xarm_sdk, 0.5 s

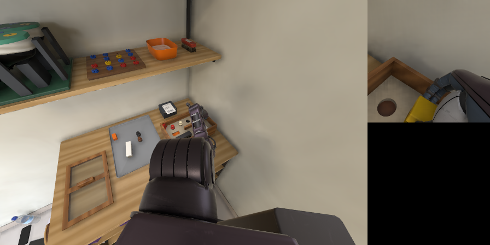R 16 -702 109, 16 -19 -97, -79 -62 0, 29, tips 12 18 104, 20 60 105, 5 60 105, -9 36 47, -18 35 43. Base. Head -83 49. Camera 58 -82 754, 8 -65 -75, -99 -12 0
arm.set_servo_cartesian([15.6, -702.2, 108.5, -179.8, -14.5, -51.9])
arm.set_gripper_position(311)
arm.move_thumb(12.4, 17.6, 104.5)
arm.move_index(19.6, 59.6, 105.0)
arm.move_middle(5.4, 59.7, 104.9)
arm.move_ring(-8.8, 35.9, 46.7)
arm.move_little(-18.4, 35.4, 42.6)
base.move(0.0, 0.0, 0.0)
head.move(-83.0, 48.7)

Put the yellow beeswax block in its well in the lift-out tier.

arm.set_servo_cartesian([15.2, -703.6, 86.7, -180.1, -14.5, -51.5])
arm.set_gripper_position(157)
arm.move_thumb(13.7, 30.8, 102.0)
arm.move_index(18.9, 52.4, 103.5)
arm.move_middle(5.2, 53.3, 103.1)
arm.move_ring(-9.0, 36.1, 46.4)
arm.move_little(-18.1, 35.3, 42.6)
base.move(0.2, 0.1, 0.0)
